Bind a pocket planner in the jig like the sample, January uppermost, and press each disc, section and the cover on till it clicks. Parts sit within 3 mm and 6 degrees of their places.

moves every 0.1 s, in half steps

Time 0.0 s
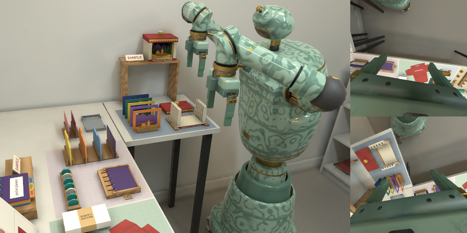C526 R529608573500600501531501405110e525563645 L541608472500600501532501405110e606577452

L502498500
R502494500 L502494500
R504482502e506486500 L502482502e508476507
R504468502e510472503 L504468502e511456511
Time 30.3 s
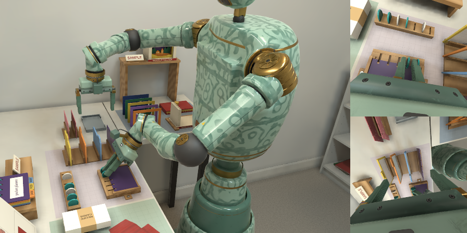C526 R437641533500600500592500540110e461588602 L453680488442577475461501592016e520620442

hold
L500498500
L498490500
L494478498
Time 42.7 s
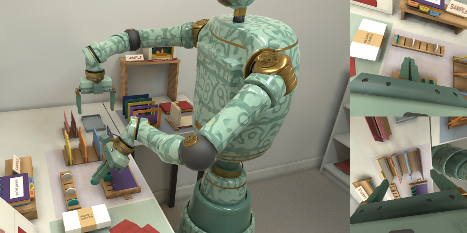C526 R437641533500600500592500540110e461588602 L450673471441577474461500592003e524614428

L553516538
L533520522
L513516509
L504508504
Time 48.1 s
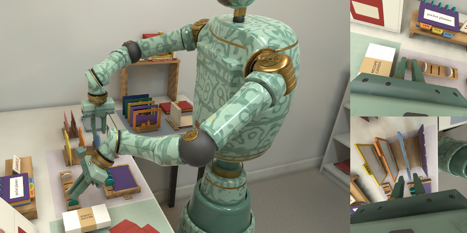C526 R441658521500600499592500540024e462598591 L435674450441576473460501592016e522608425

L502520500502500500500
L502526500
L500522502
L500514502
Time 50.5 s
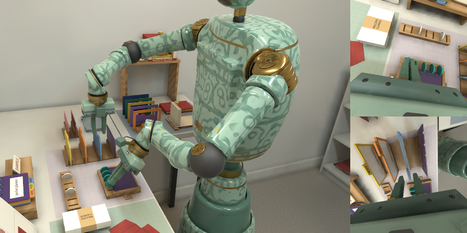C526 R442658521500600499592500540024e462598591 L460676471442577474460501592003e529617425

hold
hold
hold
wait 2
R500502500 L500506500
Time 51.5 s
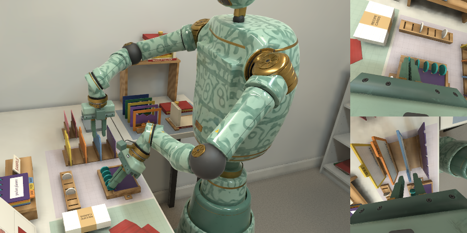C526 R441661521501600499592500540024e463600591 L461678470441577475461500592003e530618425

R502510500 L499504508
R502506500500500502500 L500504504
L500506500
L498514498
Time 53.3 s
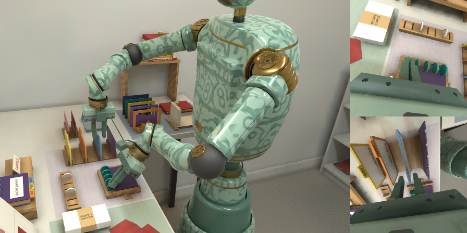C526 R442662521500600499592501540013e463601591 L461679471442577474460501592003e529618426

R502488500
R502476500
R504456502500494502500 L502488500
R510442503502486506500 L502474500
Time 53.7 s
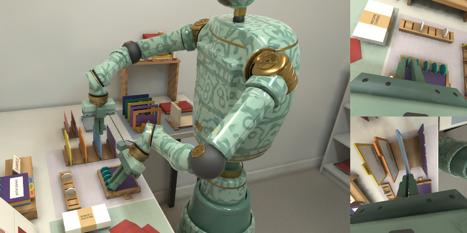C526 R442657522499600499591501541004e462598592 L461678471442577474460501592016e529618426

R518436503501474512500 L502458500502500498500
R526442506501462516500 L504448498503500492500
R528450506501454518500 L510454499507500482500
R526458502501448518500 L516466501512500473500
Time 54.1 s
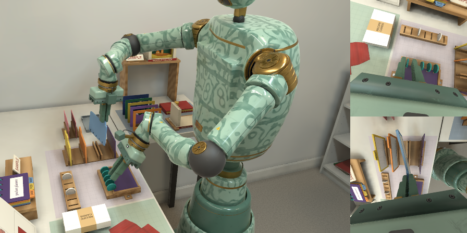C526 R447644523487599497576511564004e461592596 L462669471447582477460501592016e528614423

R522466498501446518500 L520472501514500469500e485464487
R520474495501448520500 L522474500514500465500
R515482491500448522500 L524474500515500463500
R511488487500448522500e508522507 L526474500517500463484
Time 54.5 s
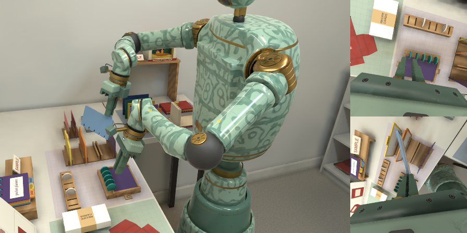C526 R451638522474596490541520589004e461592599 L467663471470594486461501592016e525606420

R507498484502448524500 L526472500517498463500
R505506482504450528500 L526470498517498463500
R503512480506452528500 L522476500514500471500
R504518478510454531500 L516484499510500479500
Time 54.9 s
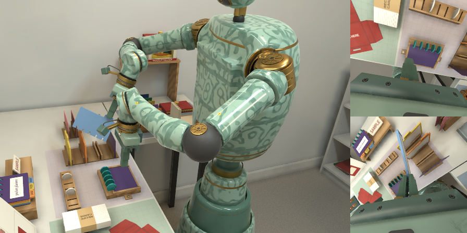C526 R452639518461590480500521598004e463598600 L472657471495600498460500592000e523600419

R504522478512456535500 L508490501505500488500
R506528478511458537500 L504496500
R509532481515460537500
R511534483517462537500
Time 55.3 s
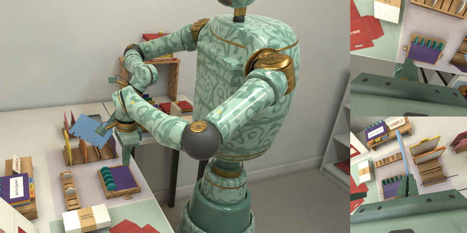C526 R453645513445579474464506593004e465604597 L473656471500600500460500592000e523599418

R513536485519464539500
R515536489521466542500
R519536491523468542500
R518534495523470542500
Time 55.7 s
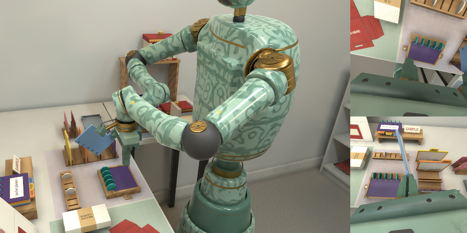C526 R456654510430565469443477579004e467609594 L473656470500600500460500592000e523599418

R520534499525472544500
R520532503525476544500
R522528504525478544500
R524524504527480546500
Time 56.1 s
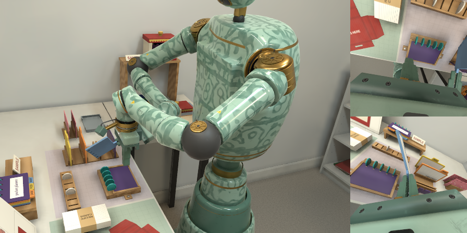C526 R460661510418545465443443560004e470615589 L473656470500600500460500592000e523599419

R528522504529484548500
R532522502529486548500
R538524499531488546500
R543524493533492544500
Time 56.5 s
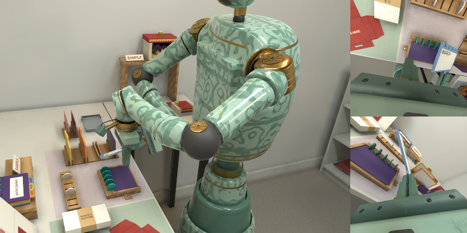C526 R467667511410522463464415538004e477623582 L473656470500600500460500592000e523599419

R551530488535494545500
R555536484535494541500e560554470
R551538482534494532500e558546476
R541536481532494526500e550534477
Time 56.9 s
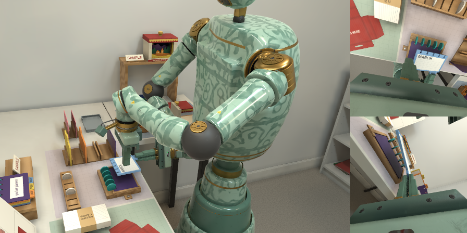C526 R478674507408503462492401511004e489635575 L473656470500600500460500592000e523599418

R521526481521496516500e531518482
R503516486512498507500e513506487
R493508491
R492504497
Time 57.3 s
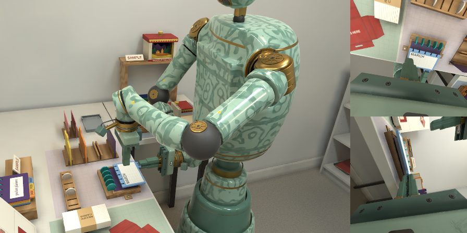C526 R480679504408500460500400500004e494637572 L473656470500600500460500592000e523599418

R496502500
hold
hold
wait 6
R498500500498500498500
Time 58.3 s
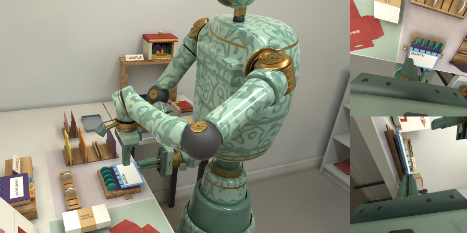C526 R480679504408500460500400500004e493637572 L473656470500600500460500592000e523599418

R496504500498500494500
R496504500499498490500
R496502500497498492500
R494502500498500496500
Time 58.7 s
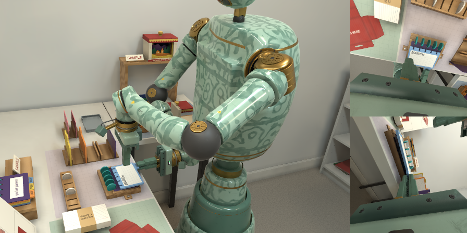C526 R479680504409505459494400502004e492636572 L473656470500600500460500592000e523599418

R494500502
R496500502
R496500502
R496500500502500502500
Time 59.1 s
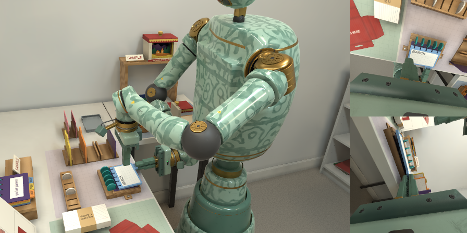C526 R477680504409506460493400501004e491635572 L473656470500600500460500592000e523599418

R494500500506500502500
R494500498
R494500496
R494498496
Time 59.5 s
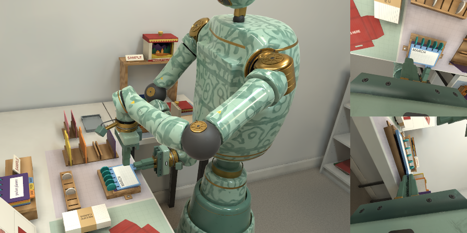C526 R476680503409506460494400499004e490635571 L473656470500600500460500592000e523599418

R492498495
R492498495
R494500498
R496502498498500502500
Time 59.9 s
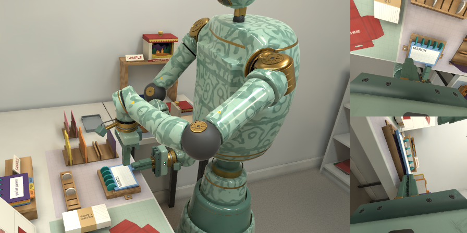C526 R474680502409506460494400499004e490634571 L473656470500600500460500592000e523599418

R500502500498500504500
R502502500498500506500
R502502500498500506500
R502502500
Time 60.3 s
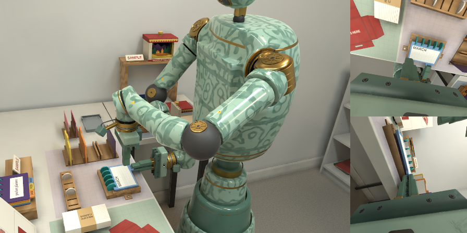C526 R474681502408502460498400501004e491635570 L473656470500600500460500592000e523599418

hold
hold
hold
hold
R500496500502498496500
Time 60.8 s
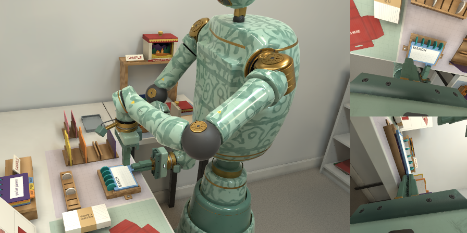C526 R474681502409502460498400500004e492635570 L473656470500600500460500592000e523599418

R498494500502498494500
R500498500
R500502500500500502500
hold
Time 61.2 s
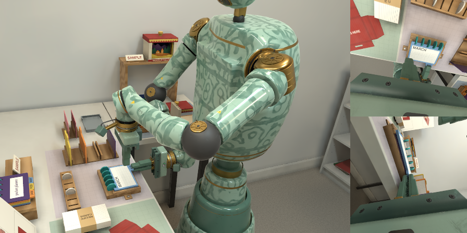C526 R474681502409503459497400500004e490635570 L473656470500600500460500592000e523599418

hold
hold
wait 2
R500500500500500500510
R500500500500500500509
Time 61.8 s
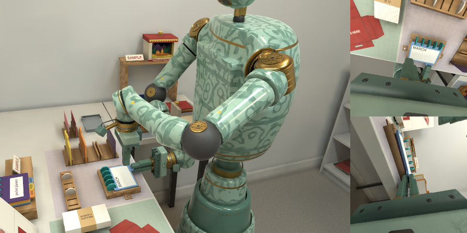C526 R474681502409503459497400500014e490635570 L473656470500600500460500592000e523599418

hold
R502498500
R504498502 L498506506
R510496505 L495518518
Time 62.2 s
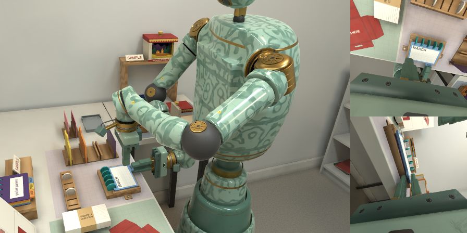C526 R474681502409503459497400500013e491635570 L473656471500600500460500592000e523599419

R511488513494502496511 L490534533
R504476522487506489500 L485550549498500498500
R488460533475508482500 L480558557
R469442540464512473500 L480562557
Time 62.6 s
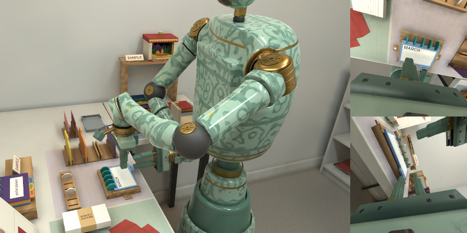C526 R475676507408507462488401510024e488634577 L469667480501600499460501592000e518605429

R455434539460516467500 L485562545
R449436537458516465500 L492558528
R448444532458518467500e468466554 L497546512
R446450528458522465500e473468546 L500534504
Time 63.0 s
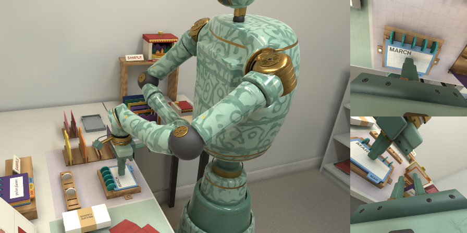C526 R464662515407521469467416542024e481627591 L467679487501600499460501592000e517612437

R444460522460524465500 L500524502
R445468518464524465500 L500520500
R443476516466526466500 L502524500
R439486512466528466500 L502528498
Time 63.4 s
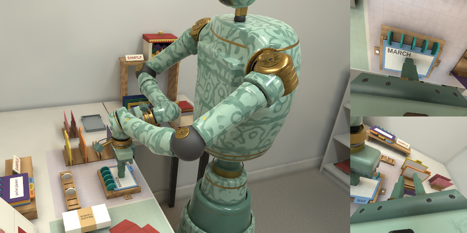C526 R454655519410536477458439567024e477622599 L467681487500600499460501592000e517613438

R439492510468530466500 L502530498
R439494508470534466500
R441498508470536466500 L502522498
R445502506472536468500 L502510498
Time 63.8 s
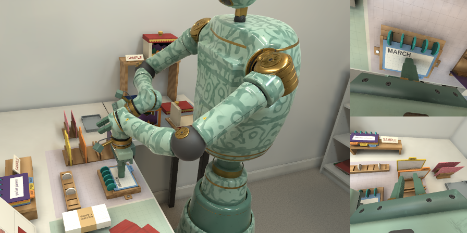C526 R439653521419557488468473591024e476621600 L467681487500600499460501592000e517613438

R447502506472538468500e491494485 L502486494
R454500505474538468500 L505454488
R460498505476538470500 L510430475
R464500503476540470500 L517426455
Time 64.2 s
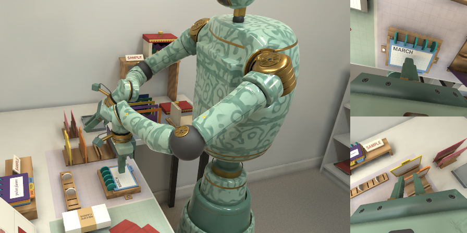C526 R428654522433574497493498600024e474620596 L468673484500600499460501592000e517609433

R466502504478542468500 L522430443
R468504500480542469500 L522434439
R470502500480544471500 L520442447
R474500498482546473500 L515458463
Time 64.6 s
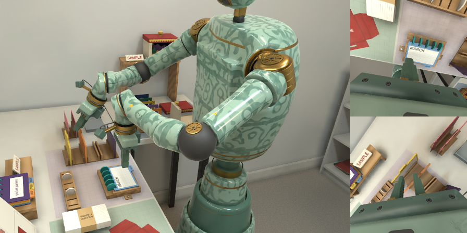C526 R421654522453588502527512596024e473619588 L472659472500600500460500592000e522600421

R474500498484546473500 L510472479
R478502496484546473500 L505488490
R480500495486548475500
R484498495488548475500
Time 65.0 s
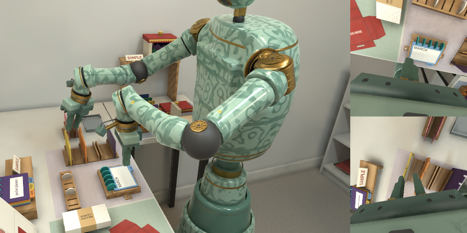C526 R416655521474597504562513578024e470615578 L473655470501600500460501592000e523598418

R486498495488548475500
R488498495488550475500
R492500495490544477500
R496506498493534481500
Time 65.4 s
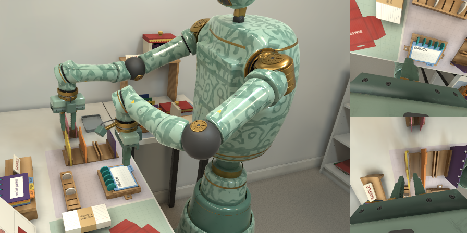C526 R413654520495600501587504549024e468608569 L473655469501600500460501592000e523598418

R498512498495522490500
R498514498498510496500
R500510502
R500504502
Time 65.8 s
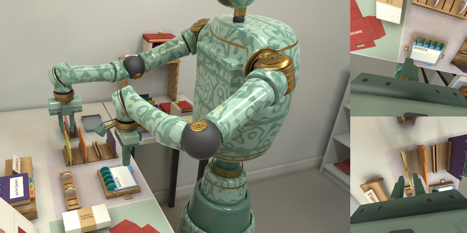C526 R412657520501600499592500540024e468607567 L473655469501600500460501592000e523598418

hold
hold
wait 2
R502502500
R500508498
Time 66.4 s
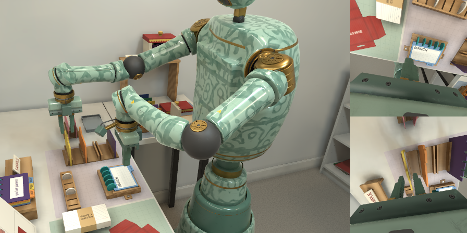C526 R412658520500600499592500540024e468607567 L473655470501600500460501592000e523598418

R500514498498500502500
R500516498
R500514498
R500510498
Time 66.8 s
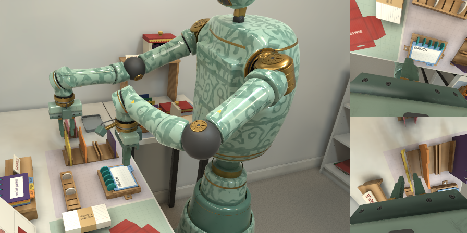C526 R412661519500600498592501540024e468608566 L473655470501600500460501592000e523598418

hold
R500500500500500500476
hold
hold
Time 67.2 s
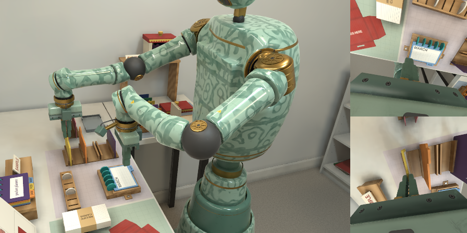C526 R412662519500600498592501540004e468607566 L473655470501600500460501592000e523598418

hold
R502496500
R502486500
R500474500500500502500
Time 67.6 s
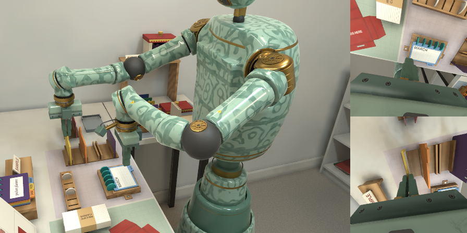C526 R412660519499600498592501540004e468607566 L473656469501600500460501592000e523598418

R500460500502496506500
R500452498503488510500
R498458494509478519500
R501472490512468527500
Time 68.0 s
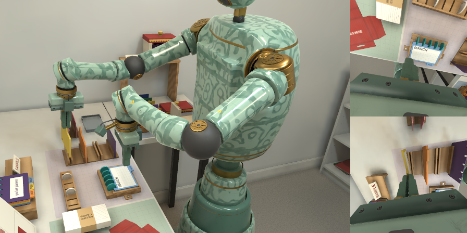C526 R412651518488599502586509551004e468607569 L473655470501600500460501592000e523598418

R503480488514462533500
R505484488515458537500
R509486491515458537500
R511486491517460539500
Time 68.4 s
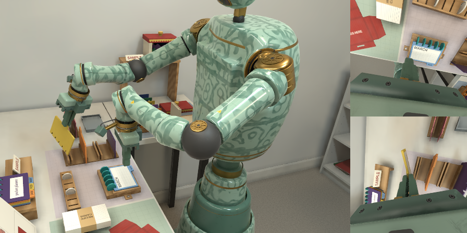C526 R413648516459591505560523577004e469613574 L473655470501600500460501592000e523598418

R513486489519462539500
R515484489519462539500
R519482487521462540500
R521482485521464540500
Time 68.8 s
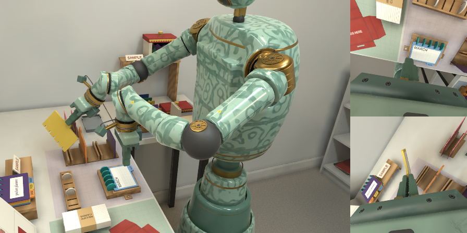C526 R417644513432573502528523593004e471616581 L473655470501600500460501592000e523598418

R523482484521466540500
R527482480523464540500
R534482476523466538500
R538484475525466540500
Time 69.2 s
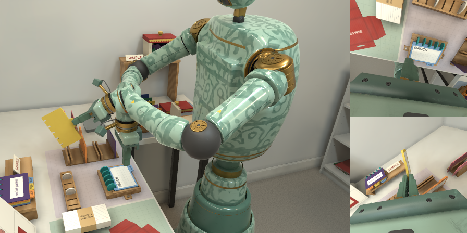C526 R424641508414550493496509600004e471616585 L473655470501600500460501592000e523598418

R544488475527466540500
R550494473530466536500e494490500
R556502474532466536500
R560508476534468536500
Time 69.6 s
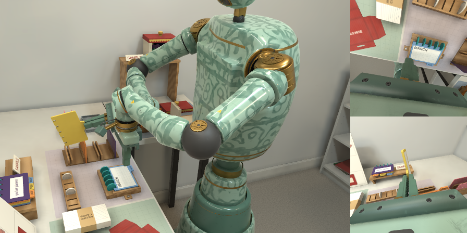C526 R435640503406527478472481594004e470615585 L473655469501600500460501592000e523598418

R566516481538472535500
R567524485542476533500
R569534491544480531500
R573544495546484531500
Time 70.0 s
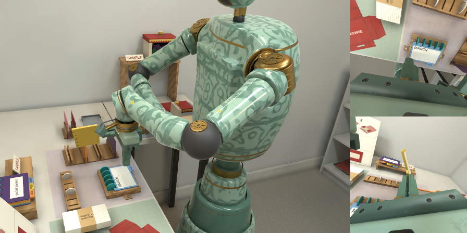C526 R450647500406512467466444576004e472618581 L473656469501600500460501592000e523598418

R572550499546488531500e524530470
R574554501548490529500
R572556503550494528500
R574560503550496528500
